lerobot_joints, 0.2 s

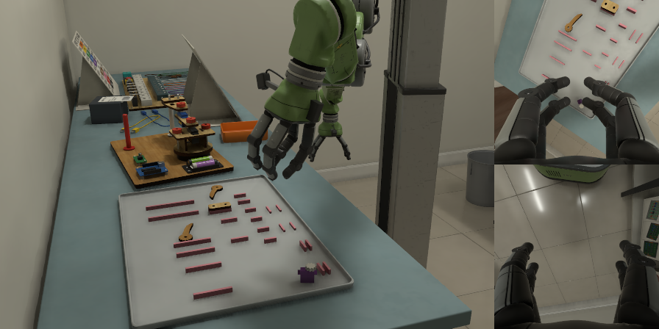R joints 92 2 -12 71 160 72 60, 71 -457 599, 0 0 -100, 99 13 0, 126, tips 18 -74 147, 18 74 147, -18 74 147, -18 -74 147. L joints 78 25 20 73 136 152 94, 266 685 1003, 32 -2 -95, -66 -72 -21, 20, tips 19 18 146, 18 -18 146, -18 -17 146, -18 17 146. Torso joints 784. Base. Camera 246 1480 1314, 8 -93 -36, -100 -7 -3
{"right_j1.pos": 92.2, "right_j2.pos": 1.7, "right_j3.pos": -11.5, "right_j4.pos": 70.6, "right_j5.pos": 160.2, "right_j6.pos": 71.7, "right_j7.pos": 60.3, "right_grip.pos": 100, "right_thumb_x.pos": 18.4, "right_thumb_y.pos": -73.9, "right_thumb_z.pos": 146.7, "right_index_x.pos": 18.4, "right_index_y.pos": 73.7, "right_index_z.pos": 146.7, "right_middle_x.pos": -18.4, "right_middle_y.pos": 73.7, "right_middle_z.pos": 146.7, "right_ring_x.pos": -18.4, "right_ring_y.pos": -73.7, "right_ring_z.pos": 146.7, "left_j1.pos": 77.8, "left_j2.pos": 25.4, "left_j3.pos": 20.5, "left_j4.pos": 73.0, "left_j5.pos": 136.4, "left_j6.pos": 152.3, "left_j7.pos": 93.8, "left_grip.pos": 16, "left_thumb_x.pos": 18.6, "left_thumb_y.pos": 18.1, "left_thumb_z.pos": 146.4, "left_index_x.pos": 18.4, "left_index_y.pos": -18.0, "left_index_z.pos": 146.1, "left_middle_x.pos": -18.4, "left_middle_y.pos": -17.5, "left_middle_z.pos": 146.4, "left_ring_x.pos": -18.4, "left_ring_y.pos": 17.3, "left_ring_z.pos": 146.5, "t1.pos": 783.5, "forward.pos": 0.0, "left.pos": 0.0, "turn_left.pos": 0.0}

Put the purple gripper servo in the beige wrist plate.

{"right_j1.pos": 92.2, "right_j2.pos": 1.7, "right_j3.pos": -11.5, "right_j4.pos": 70.6, "right_j5.pos": 160.2, "right_j6.pos": 71.7, "right_j7.pos": 60.3, "right_grip.pos": 100, "right_thumb_x.pos": 18.4, "right_thumb_y.pos": -73.8, "right_thumb_z.pos": 146.7, "right_index_x.pos": 18.4, "right_index_y.pos": 73.6, "right_index_z.pos": 146.7, "right_middle_x.pos": -18.4, "right_middle_y.pos": 73.6, "right_middle_z.pos": 146.7, "right_ring_x.pos": -18.4, "right_ring_y.pos": -73.6, "right_ring_z.pos": 146.7, "left_j1.pos": 80.1, "left_j2.pos": 31.2, "left_j3.pos": 14.5, "left_j4.pos": 71.4, "left_j5.pos": 140.7, "left_j6.pos": 148.3, "left_j7.pos": 111.5, "left_grip.pos": 16, "left_thumb_x.pos": 18.7, "left_thumb_y.pos": 18.2, "left_thumb_z.pos": 146.4, "left_index_x.pos": 18.4, "left_index_y.pos": -18.3, "left_index_z.pos": 146.2, "left_middle_x.pos": -18.4, "left_middle_y.pos": -17.0, "left_middle_z.pos": 146.5, "left_ring_x.pos": -18.4, "left_ring_y.pos": 16.9, "left_ring_z.pos": 146.7, "t1.pos": 783.5, "forward.pos": -0.1, "left.pos": -0.1, "turn_left.pos": 0.0}
